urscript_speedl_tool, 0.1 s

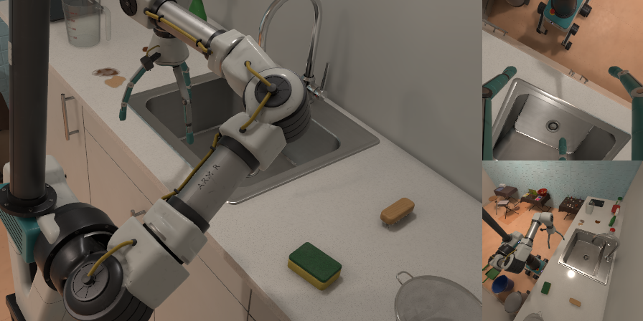R -103 755 1136, 0 100 0, -58 0 82, 175, tips 0 -95 200, 82 48 200, -82 48 200. Base. Camera 1852, 5 60 80, 100 -8 0

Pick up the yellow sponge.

speedl(in_tool([-0.049, -0.142, 0.021, 0.00, 0.00, 0.47]), a=5)
rq_move(26)
set_thumb([0.000, 0.038, 0.000])
set_index([-0.027, -0.023, 0.000])
set_middle([0.027, -0.023, 0.000])
set_base([0.000, 0.000, 0.00])
